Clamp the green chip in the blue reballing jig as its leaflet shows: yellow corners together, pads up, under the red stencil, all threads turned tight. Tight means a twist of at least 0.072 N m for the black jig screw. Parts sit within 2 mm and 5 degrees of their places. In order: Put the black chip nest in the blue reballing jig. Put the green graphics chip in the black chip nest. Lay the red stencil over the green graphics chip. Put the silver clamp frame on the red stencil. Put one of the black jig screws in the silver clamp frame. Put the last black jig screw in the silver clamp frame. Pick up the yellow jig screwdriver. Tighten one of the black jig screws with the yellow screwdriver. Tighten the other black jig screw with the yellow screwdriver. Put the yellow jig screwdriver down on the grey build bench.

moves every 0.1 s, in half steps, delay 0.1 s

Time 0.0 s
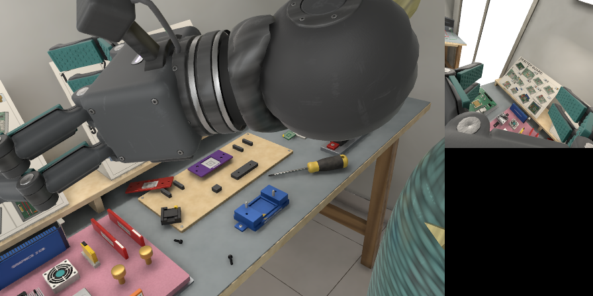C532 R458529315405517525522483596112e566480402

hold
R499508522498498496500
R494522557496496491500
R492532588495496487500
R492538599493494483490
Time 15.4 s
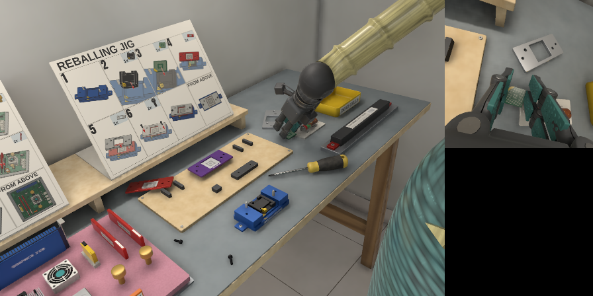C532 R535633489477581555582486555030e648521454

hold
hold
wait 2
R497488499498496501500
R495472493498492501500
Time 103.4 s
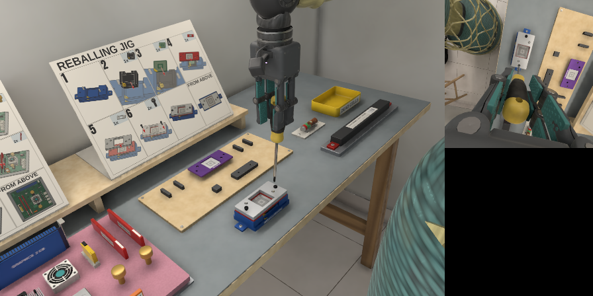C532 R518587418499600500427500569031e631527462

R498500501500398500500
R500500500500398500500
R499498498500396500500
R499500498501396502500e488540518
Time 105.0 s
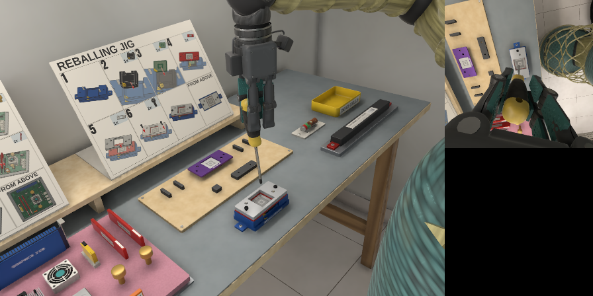C532 R506583409500600500531500405031e609549472

R467528473499486503500
R488516488
hold
hold
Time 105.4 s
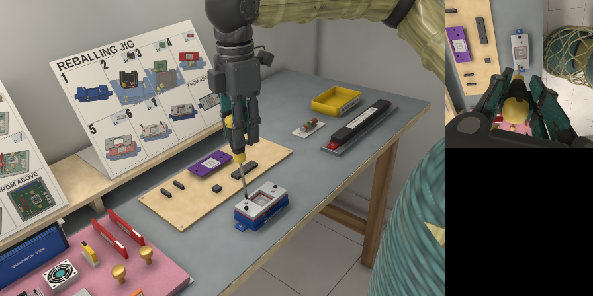C532 R500587404500600499539500408031e598550472

hold
R499502494502492499500
R498506486502484499500
R497508482500482500500
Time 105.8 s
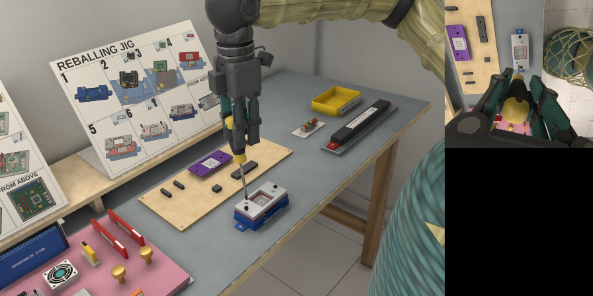C532 R500587403500600500543500410031e598550472

R496508486500486500500
R499510492500506500500
R498510496500532500500
R500506500500564500500e509484496
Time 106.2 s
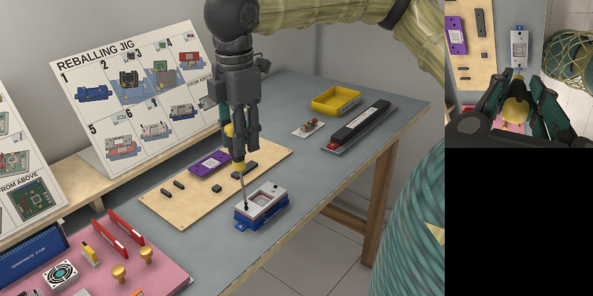C532 R499590400500600500543500410031e595550472

R501502502500588500500
R503502501500598500500
R502502499499600498500
R501502497499602498500
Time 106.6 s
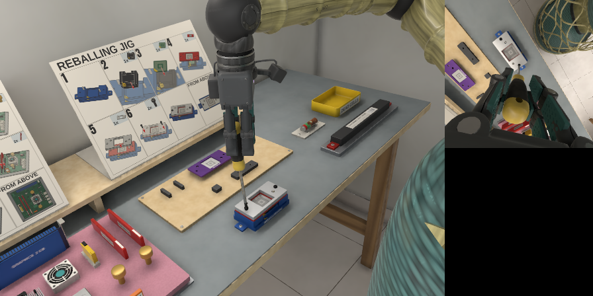C532 R500590401499600500477500403031e599544470

R501502497499602498500e509462485
R501502497497602499500
R501502497497602499500
R498502496497600499500
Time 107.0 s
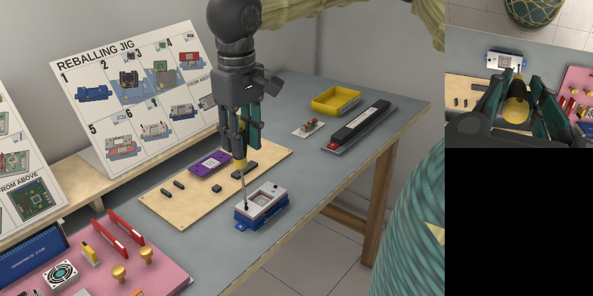C532 R500590401499600501415500448031e602535466

R498502496497600499500
R498502496496602500500
R498502496496602500500
R497502499497600499500e508462477
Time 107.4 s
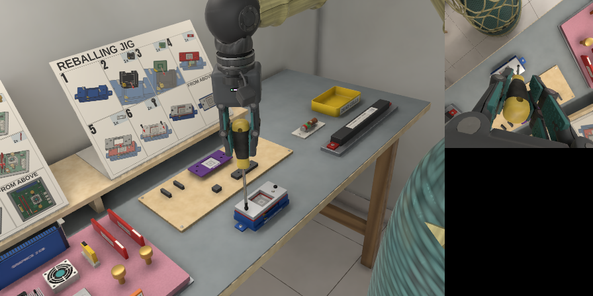C532 R500590400500600501403499523031e604524461

R497502499497600499500
R497502499497602499500
R499502498498602501500
R499502498498602501500
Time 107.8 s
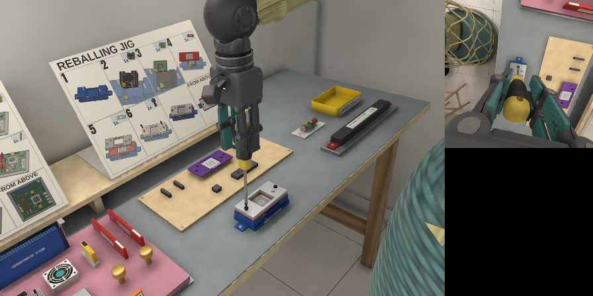C532 R500590400500600500448500585031e606514455

R500502500497602499500
R500502500497602499500
R500502500497602499500
R500502500499600498500
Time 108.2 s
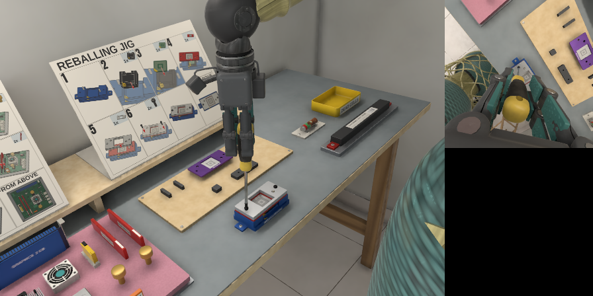C532 R500590401499600500524500597031e608502445

R499502498498600496500
R499502498497602497500
R501500497497594499500
R501494497499554498500
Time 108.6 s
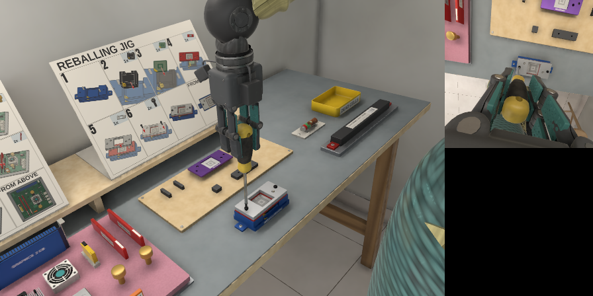C532 R500590401499600500585500553031e608490433

R499486498499506498500
R498488501500456500500
R501496502501418502500
R500500500500402500500
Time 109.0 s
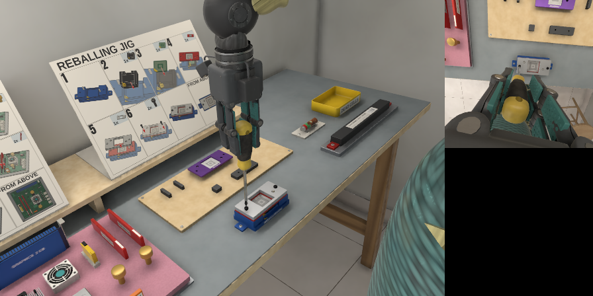C532 R500588401500600500580500560031e609488431

R499500498500398500500
R497500499500398500500
R500500500500400500500
R500500500498400501500
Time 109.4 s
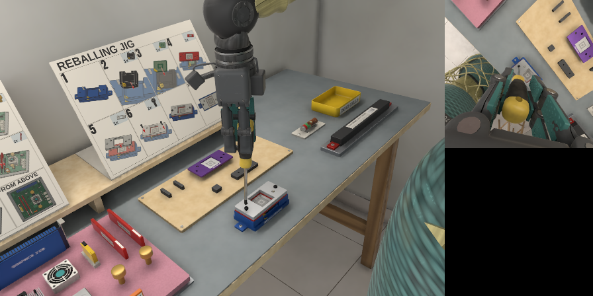C532 R500588401500600500514500599031e608501444

R500500500500400500500
R500500500501400502500
R499500498501398502500
R499500498500398500500
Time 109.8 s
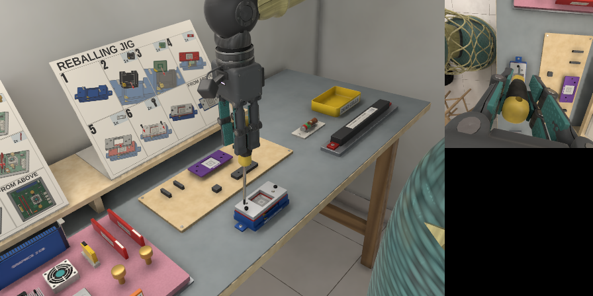C532 R500588401499600500440500580031e607512454

R499500498500400500500
R500500500500400500500e487552531
R502500499500400500500
R499502498501400502500
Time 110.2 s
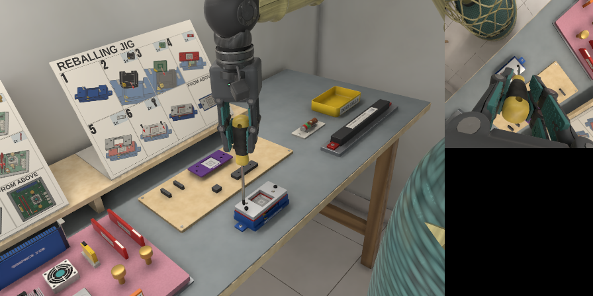C532 R500588401500600499401500515031e605524461

R499500498503398501500
R499500498502398499500
R499500498500400500500e483548520
R499500498500400500500
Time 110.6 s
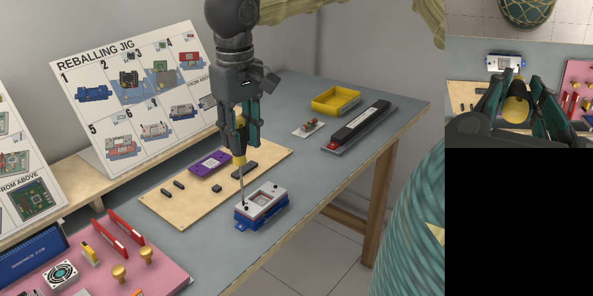C532 R500588400500600500419500441031e602533466

R500500500501398502500
R499500498501400502500
R499502498502400499500
R499502498502398499500e479544513
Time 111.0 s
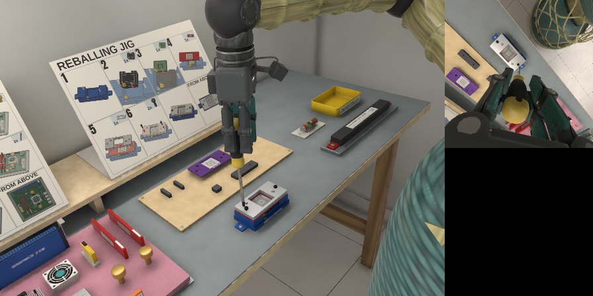C532 R500588400499600499484499401031e599543470

R499500498501406502500
R500500500500442500500
hold
hold
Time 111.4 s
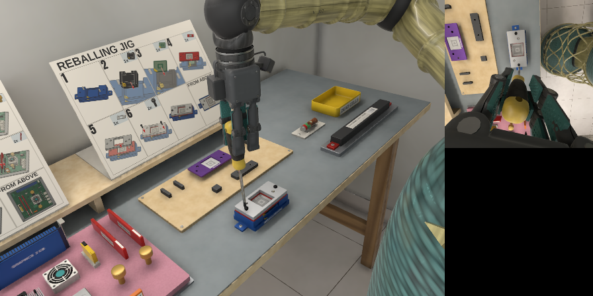C532 R500589400500600499539500408031e595551472

hold
hold
hold
R502500506501484502500
R507504510501474502500
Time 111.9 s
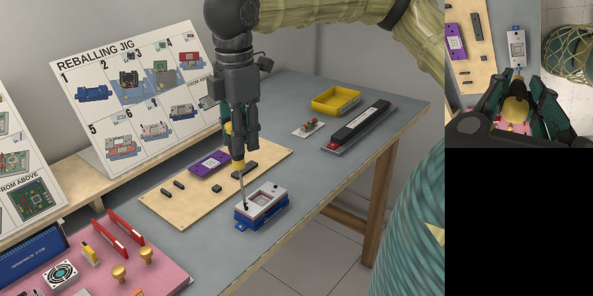C532 R500589400500600500538500408031e595551472

R505508507500496500500
R502510499499526498500
R500506496499562498500e507482495
R501504497500590500500
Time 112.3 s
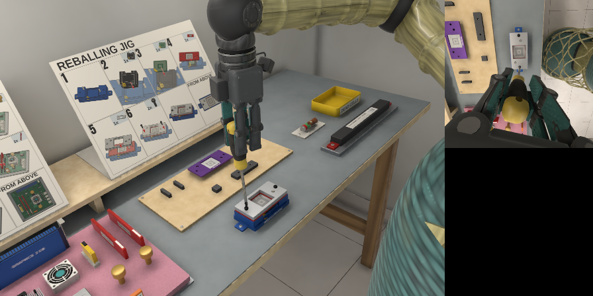C532 R501590402500600499539500408031e597552472

R503502497500602500500
R500502496501602497500e510458487
R499502494499602498500
R498502494499604498500
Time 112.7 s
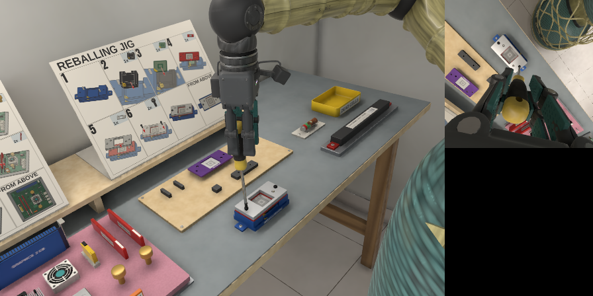C532 R501590401499600500467500406031e600544470

R498502496497604499500
R498502496497602499500e511462485
R497502497498602501500
R496502495498602501500
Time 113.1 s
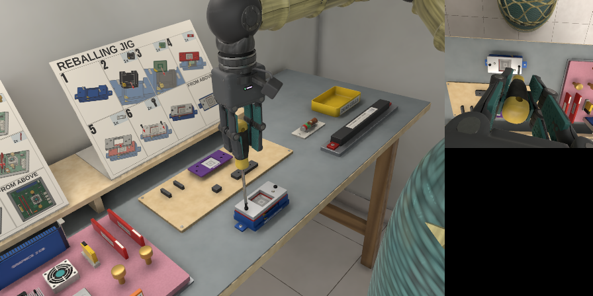C532 R501590400500600500409500458031e602534466

R496502495500604500500
R495502498500606500500e510458476
R496502500498608501500
R496502502498610501500
